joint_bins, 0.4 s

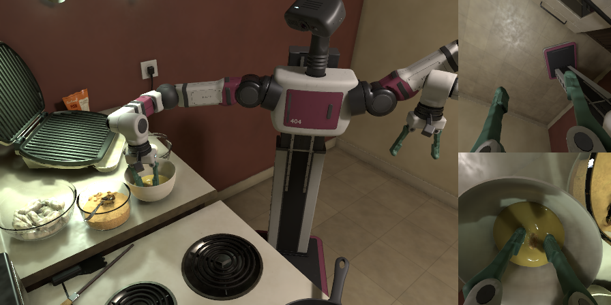R joints 4 84 75 -90 90 -16, 353 -507 88, 5 9 -99, 4 -100 -9, 34. L joints 6 130 126 -53 72 -150, 271 287 234, 0 0 -100, 0 -100 0, 100. Torso joints 735. Camera 1183 -134 775, -83 -11 -54, -14 99 1

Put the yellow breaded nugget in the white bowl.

128 129 128 129 129 128 107 128 128 128 128 128 128 255 128
